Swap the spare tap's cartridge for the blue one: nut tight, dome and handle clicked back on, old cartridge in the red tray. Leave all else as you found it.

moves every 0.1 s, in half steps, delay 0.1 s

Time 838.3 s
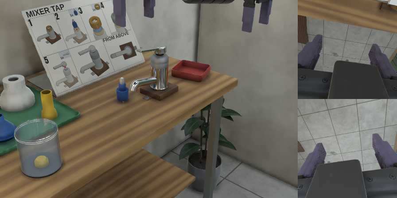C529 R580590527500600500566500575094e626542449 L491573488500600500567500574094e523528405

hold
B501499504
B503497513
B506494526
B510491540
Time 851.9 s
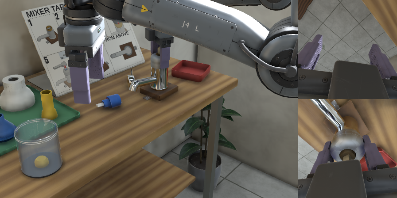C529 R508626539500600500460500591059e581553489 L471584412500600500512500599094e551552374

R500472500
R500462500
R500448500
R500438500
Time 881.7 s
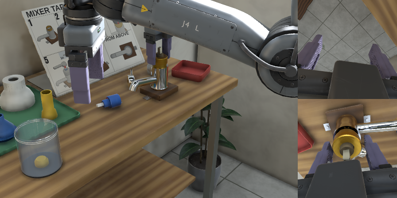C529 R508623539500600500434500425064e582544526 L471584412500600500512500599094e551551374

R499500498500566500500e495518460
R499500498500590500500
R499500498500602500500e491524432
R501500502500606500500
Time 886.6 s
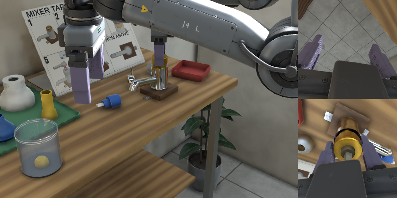C529 R508623539501600501499501400053e568552484 L471584412500600500512500599094e551552374

R498498501499396502500
R498498501501396502500
R498498501500396500500
R498498501500396500500
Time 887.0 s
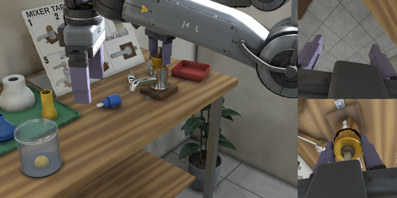C529 R508623540500600500572500431053e575553485 L471584412500600500512500599094e551552374

R498500501498396501500
R499500498498396501500
R500498500501396502500
R500498500501396502500
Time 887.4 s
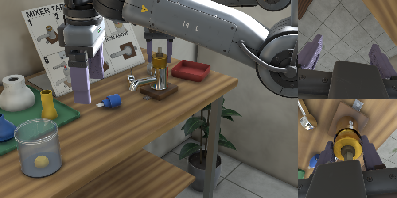C529 R508623540500600500600500504053e579553486 L471584412500600500512500599094e551552374

R500500500498396501500
R500500500498396499500
R499500498500396500500
R500498500500396500500
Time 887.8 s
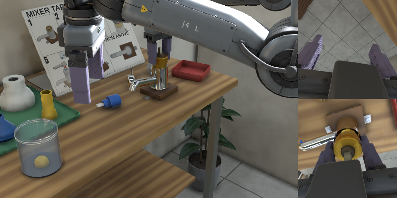C529 R508623539500600500573500568053e581553488 L471584412500600500512500599094e551552374

R500498500500396500500e498498523
R501498502500396500500
R501498502498396501500
R500500500500396500500
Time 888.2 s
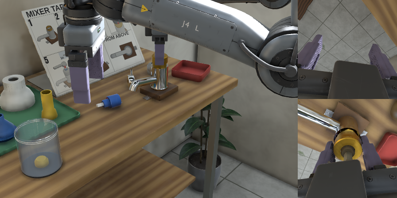C529 R508623539500600500501500600053e581553493 L471584412500600500512500599094e551551374

R501498502500396500500
R501498502500396500500
R499498502500396500500
R499498502500396500500
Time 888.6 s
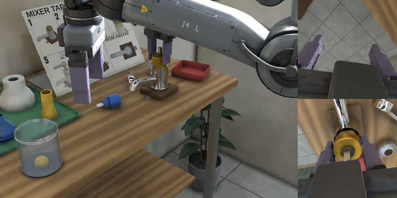C529 R508623539500600500421500562053e580552499 L471584411500600500512500599094e551552374

R497498503502396499500
R497498503502396501500
R497496503501396502500
R495496504500396500500e504478565
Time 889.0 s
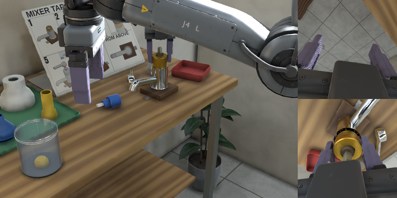C529 R509623539501600500401501486053e581549513 L471584411500600500512500599094e551552374

R495498504500398500500
R495498504501408502500e505476555
R493496504499426502500
R492496502499452502500
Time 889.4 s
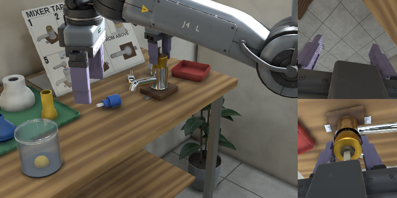C529 R509623539501600500439501421053e582544526 L471584412500600500512500599094e551552374

R492496502501480502500
hold
hold
R492498502501502502511
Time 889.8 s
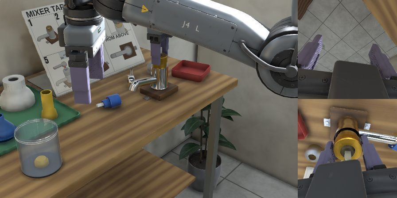C529 R509623539501600500459500409053e582542530 L471584412500600500512500599094e551552374

hold
hold
hold
hold
R500500500
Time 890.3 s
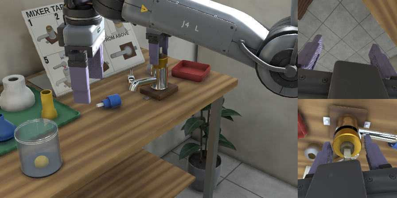C529 R508622539501600500458500409064e581542530 L471584412500600500512500599094e551552374

R500500500501514502500
R500500500500538500500
R502500499500564500500e497520461
R499500498500588500500
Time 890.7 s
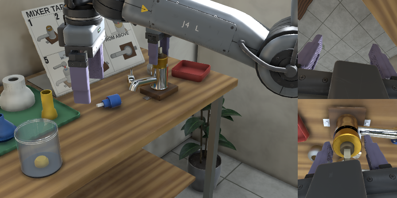C529 R508622540500600500446500416064e582543529 L471584412500600500512500599094e551552374

R501502498500600500500e495526437
R500500500500604500500
R500500500500606500500
R500502500500604500500
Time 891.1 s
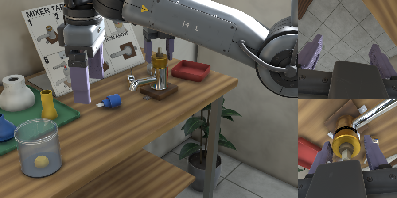C529 R508622539500600500404500473064e581549515 L471584412500600500512500599094e551552374

R500502500500604500500
R502500499499604498500
R502500499501604498500
R500500500502604499500
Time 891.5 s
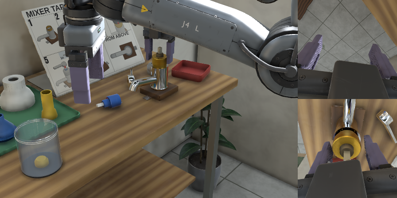C529 R508623539500600499414500552064e579552502 L471584412500600500512500599094e551552374

R501500502502604499500
R500500500500604500500
R500500500500604500500
R502502499502604499500
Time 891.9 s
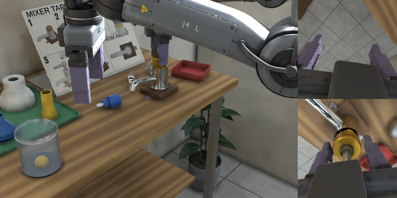C529 R508623539500600499479501598064e580553494 L471584412500600500512500599094e551552374

R500502500502604499500
R500500500500604500500
R500500500500604500500
R500500500502604499500
